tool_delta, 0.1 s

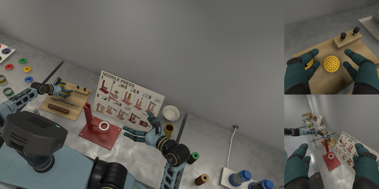R 90 809 395, -62 35 70, 77 8 64, 112, tips 19 -66 131, 19 66 131, -19 66 131, -19 -66 131. L -361 1228 826, 50 71 50, 71 0 -71, 62, tips 19 39 131, 19 -39 131, -19 -39 131, -19 39 131. Base. Camera 1281, 11 82 56, 99 -13 0

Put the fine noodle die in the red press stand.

R500500500500500500500 L494501512500500500499t500500500i500500500m500500500r500500500 B500500500
